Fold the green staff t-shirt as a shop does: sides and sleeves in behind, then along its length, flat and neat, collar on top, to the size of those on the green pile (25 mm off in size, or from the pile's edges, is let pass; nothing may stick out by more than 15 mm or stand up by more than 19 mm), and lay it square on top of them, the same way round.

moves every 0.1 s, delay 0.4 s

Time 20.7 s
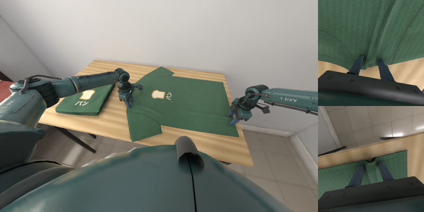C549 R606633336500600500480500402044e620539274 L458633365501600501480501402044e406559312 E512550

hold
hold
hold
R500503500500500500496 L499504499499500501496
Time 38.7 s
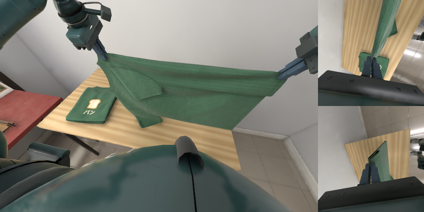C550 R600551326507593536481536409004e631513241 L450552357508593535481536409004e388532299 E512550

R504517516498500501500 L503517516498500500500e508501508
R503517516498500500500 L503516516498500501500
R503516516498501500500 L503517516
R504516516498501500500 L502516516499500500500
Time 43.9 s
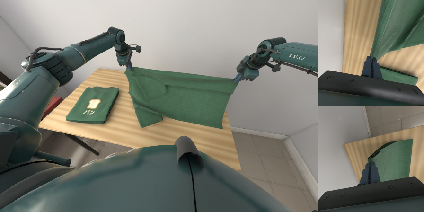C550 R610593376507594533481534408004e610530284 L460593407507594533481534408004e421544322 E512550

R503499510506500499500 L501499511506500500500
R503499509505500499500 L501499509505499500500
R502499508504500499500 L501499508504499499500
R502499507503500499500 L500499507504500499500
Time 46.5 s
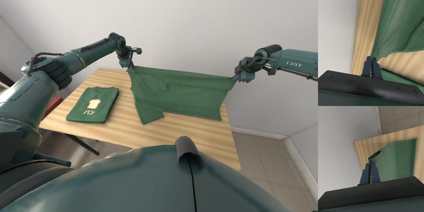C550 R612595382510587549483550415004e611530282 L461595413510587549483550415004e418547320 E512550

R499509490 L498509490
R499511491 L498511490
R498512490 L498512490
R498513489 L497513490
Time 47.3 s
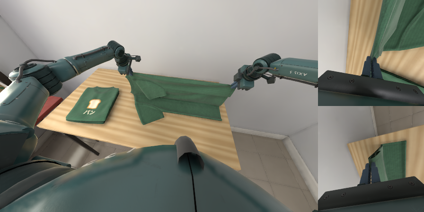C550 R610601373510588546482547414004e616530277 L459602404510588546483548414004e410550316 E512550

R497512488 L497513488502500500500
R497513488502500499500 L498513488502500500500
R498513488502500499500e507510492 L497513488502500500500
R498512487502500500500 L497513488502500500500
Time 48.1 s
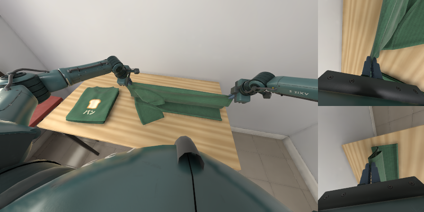C550 R608612364510587549483550415004e622533271 L457612395510586549483550415004e402554310 E512550

R498513487502500500500 L497513487502500500500
R498512487502500500500 L497513487502500500500
R497513487502500499500 L496512487502500500500
R498512488502500499500 L497512488502500500500
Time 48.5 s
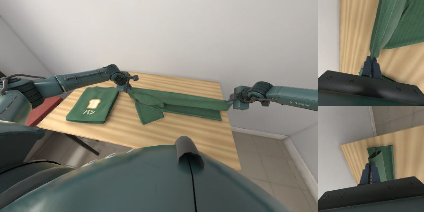C550 R606618357511585552483553417004e624536267 L456618388511585552483553417004e398556306 E512550

R498512488502500500500 L497512488502500500500
R498512488503501500500 L497512488503500500500
R498511488503501499500 L497512488503500500500
R497511488503500499500 L497511489503500500500
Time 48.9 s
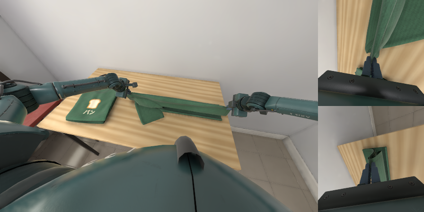C550 R605624351511583554483555418004e626539264 L455624383511583554483556419004e395558303 E512550

R498510489 L497510489
R498511489502500500500 L497511489502500500500
R498510489503500499500 L498511490503500499500
R498510489 L498510490
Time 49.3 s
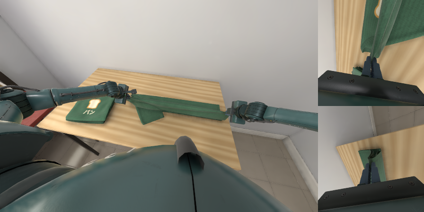C550 R604629346512581557483558421004e628543260 L454630377512581557484558421004e392560299 E512550

R498509490502500500500 L497509490502500500500
R498508491502500500500e501504496 L497509490502500500500
R498508491502500500500 L498508491502500500500
R497508492502500500500 L498508492502500500500
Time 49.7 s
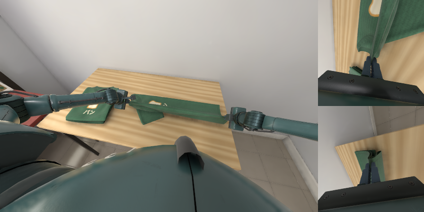C550 R603634341513579560484561423004e629547257 L453634372513579560484561423004e390562296 E512550

R495508493502500500500e501523484 L498507492502500500500
R497507494502500499500e501536471 L498507492502500500500
R497505495502499500500e498539469 L499505494
R498503496502500500500e495536470 L499505495501500500500
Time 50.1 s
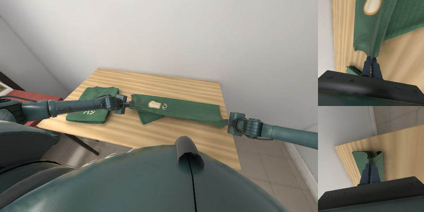C550 R602638337512577562484563424004e630550255 L452638368513577562485563424004e389563294 E512550

R500503497502500499500e491537470 L498504496
R499502498e485540471 L499504496501500500500
R501503496502501500500e480542469 L499504495
R501502497503501500500e473544469 L499504496501500500500
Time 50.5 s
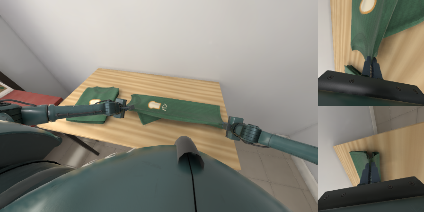C550 R601641334513576563485565425004e630563245 L451641365513576564485565426004e388565292 E512550

R503502496502501499500e466545470 L499503496
R505502495e473531479 L499502497501500500500
R505501497e489512491
Re498502499
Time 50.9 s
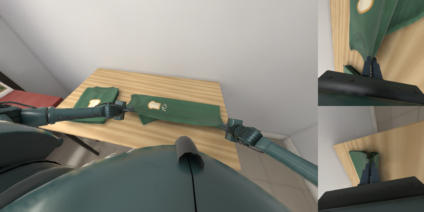C550 R600643332512575565485566426004e624580232 L451644363513575565485566426004e387566291 E512550

L500500501
hold
hold
L500500500
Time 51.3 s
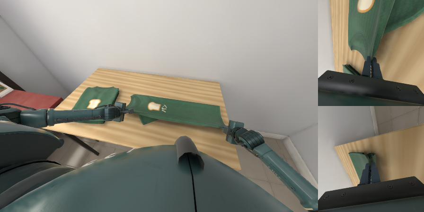C549 R601644330513574565485567427004e614593223 L451644362513574566485567427004e387566290 E512550

hold
hold
hold
hold
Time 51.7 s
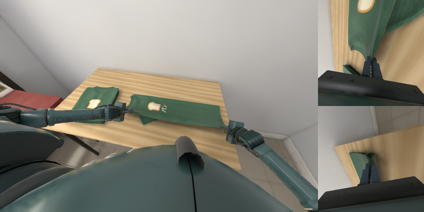C550 R601644331513574566485567427004e614593223 L451644362513574566485567427004e387566290 E512550

hold
R500501498500501500500 L499501498500500500500
R500502496 L499502497
R499503495499500500500 L499502495499500500500
R499503494498500500500 L498503494
R499504493498500500500 L498504493498500501500
R499505492498500500500 L498505492498500501500
R498505491 L498505492498500501500
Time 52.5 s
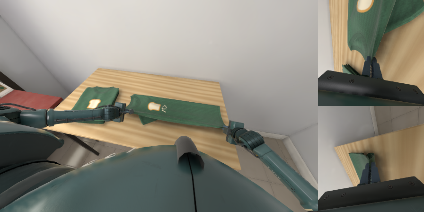C550 R601645330514574565485567427004e614593222 L451645361513574565485567427004e387566290 E512550

R498505491498500500500 L498505491498500500500
R498505490498500501500 L497505490498500500500
R498505490498500501500 L497506490498500501500
R499505490498500500500 L498505490498499501500
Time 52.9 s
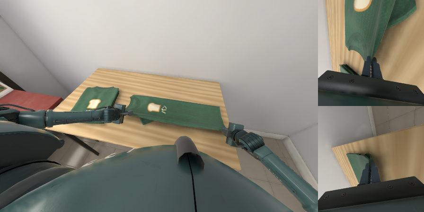C550 R600646327513576563485564425004e614592221 L450647358513576563485565425004e386566289 E512550

R499506491497500500500 L498505490498499501500
R498505491 L497505491498500500500
R498504492498501500500 L498505492498500500500
R499504493 L499504493498500501500
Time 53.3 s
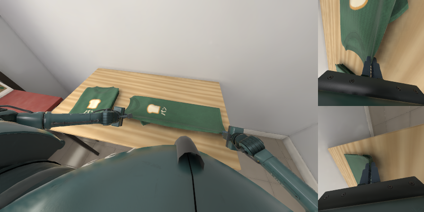C550 R599649323512578561484562423004e615591219 L449649354513578561484562423004e386566288 E512550

R499504493498500501500 L499504494
R499503494 L499503495499500500500
R499502496 L499502496499500500500
L499501498
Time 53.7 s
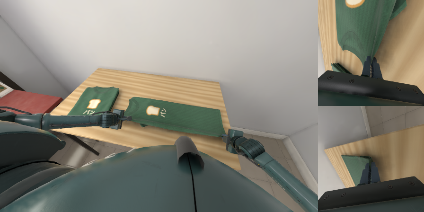C550 R599651319513580558484559421004e615591217 L448651350512580558484559421004e385566287 E512550

hold
hold
hold
hold
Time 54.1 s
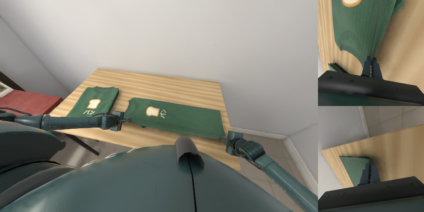C550 R598652316512582557483558420004e615590216 L448652348512582557484558420004e385566286 E512550

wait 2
R501497503 L500497503
R502494506499500500500 L501494506
R502493508 L502492508499500500500
R502492509 L502491510
R502490511 L502490511e502493508
R503488512499500500500 L503489512499500500500e503494508
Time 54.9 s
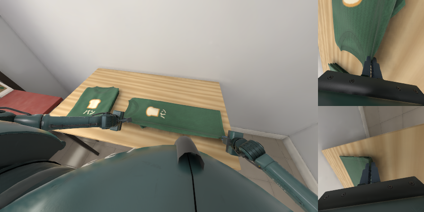C549 R598652317512582556483558420004e615590216 L448652348512582556484558420004e385566286 E512550

R503487514 L503487514e503495507
R503486515499500500500 L503486515499499500500
R504485516499500500500 L503484516
R504483517499500500500 L503483517499500500500
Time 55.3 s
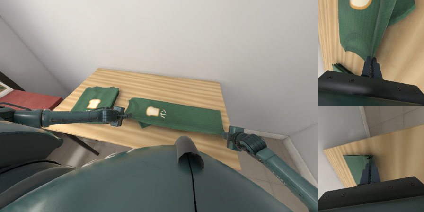C549 R599647321512582556483557419004e616590220 L449648353512582555483557419004e385564289 E512550

R504483517499500500500 L503483517
R504482518499500500500 L504482519499500500500
R504481519499500500500 L504481519
R505480519499500500500 L504480520499500500500
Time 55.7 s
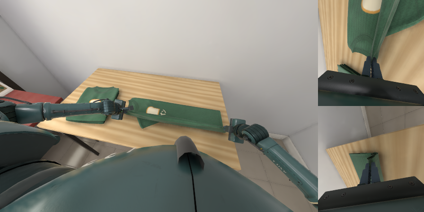C550 R601641328511583554483555418004e617590226 L450641359511583554484555418004e387562292 E512550

R505480520498500500500 L504480520498500501500
R505481521 L504480521498499501500
R505481522499500500500 L505481523498499500500
R505480523498500501500 L505480524
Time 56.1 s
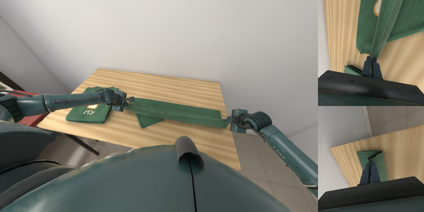C550 R602633336511584553483554417004e617589234 L452633368511584553483554418004e388559295 E512550

R505480524 L505480523499500500500
R505480523498500500500 L504481522498500500500
R505481521 L504480521498500500500
R504481518499500500500 L504480518
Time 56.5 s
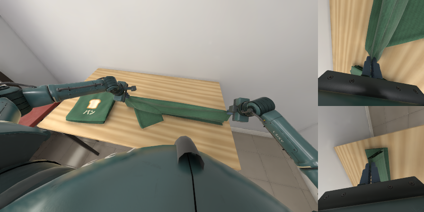C550 R604625345511585551483552416004e616587244 L454625376510586550483551416004e392557300 E512550

R504481514499500500500 L503481514499500501500
R503481510498500500500e495493516 L502481511498500501500e507490508
R502481507 L501481508498500500500
R501481505499501500500 L501482504
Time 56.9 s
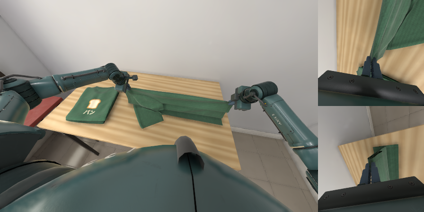C550 R606616356510587548482549415004e614584256 L456615387510587548483549415004e397555306 E512550

R501482503498501500500 L500483502499500500500
R501483501498500500500 L500483502498500500500
R501485501 L500484502
R501486501499500500500 L500486501499500501500
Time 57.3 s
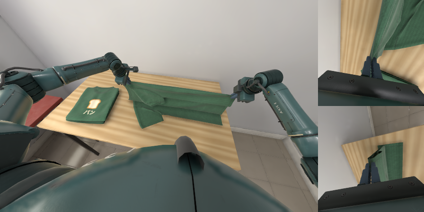C550 R607607360510588546482547414004e612580262 L457607391510588546482547414004e400552309 E512550

R501487500 L500487500
R500490500499500500500 L500489500499499500500
R500494499
L500498500
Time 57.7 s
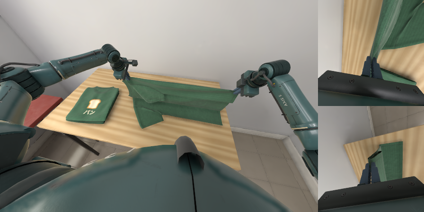C550 R607600361509589544482545413004e613577266 L457600392509589544482545413004e401549310 E512550

hold
hold
hold
R500502498 L499502498
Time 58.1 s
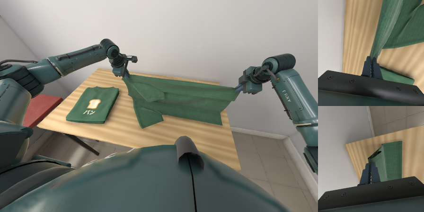C550 R607596361509590543482544412004e613575268 L457597392509590543483544412004e401548311 E512550

R499504496 L499505496
R499506494 L498507494
R499507493 L498507493
R498508492 L498508492
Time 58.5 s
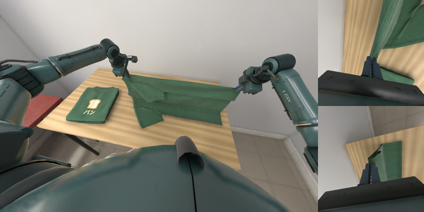C550 R607597361509590543482544412004e613575268 L457597392509590543483544412004e401548311 E512550

R498509491 L498509491
R499510490 L498510490501500500500
R499511489501500500500 L497512489
R498512489e501510487 L498513489
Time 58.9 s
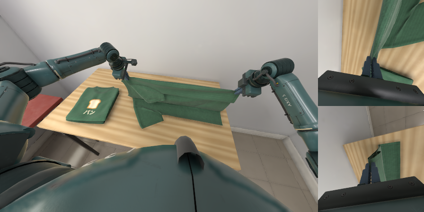C550 R606599358509590544482545412004e614576265 L456600389509590544483544412004e400548309 E512550

R498513488 L497512488
R497514487 L497513487
R497513486 L497514487501500500500
R497514486501500500500 L497515486
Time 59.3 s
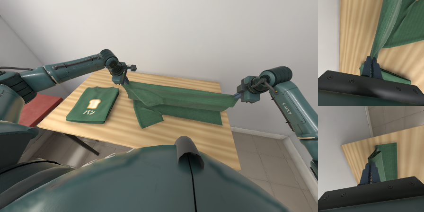C550 R606604353509589545482546413004e615579260 L455604385509589544483545413004e397550307 E512550

R498515486 L497515485
R497516485 L496515485
R497516484 L496516485501500501500e493499493
R497516484501500500500 L496516485e494501493
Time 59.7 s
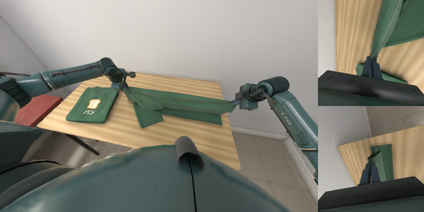C550 R604610348509589545482546413004e616582254 L454610379509589545483546413004e393552304 E512550

R497515485 L497515485501500500500e494503492
R497515485 L497516485
R496516485 L496516485
R497516485 L496515485501501500500
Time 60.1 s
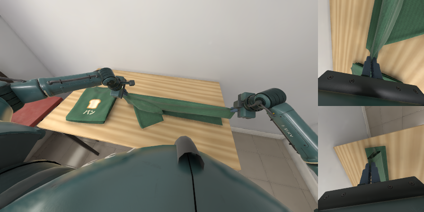C550 R603617341509588546482547413004e618584246 L453617372509588546483547413004e390553300 E512550

R497515485501500500500 L496515485
R497514485 L497514486
R498514486 L497514486
R498513487 L496514487501500500500
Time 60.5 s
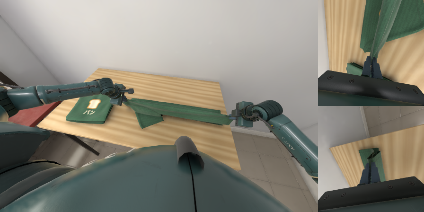C550 R602624334510588547482548414004e619586238 L452625366510588547483548414004e388554296 E512550

R497513487501500500500 L497513488
R498512488 L497512488
R498511489 L497511489500500501500
R498510490 L498510490
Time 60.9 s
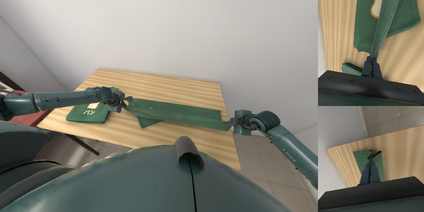C550 R601631328510588547482548414004e620586232 L450631359510587548483549414004e386556293 E512550

R498509491 L498509490
R498508491 L498508492501500500500
R499507493501501499500 L498508493
R499507494 L498507494
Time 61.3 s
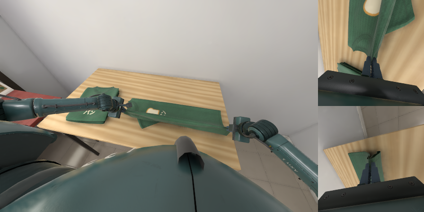C550 R599636323510587549482549415004e620586226 L449636354510587548482549415004e384557291 E512550

R499505495500500500500 L498505495
hold
R500500499
L500500500
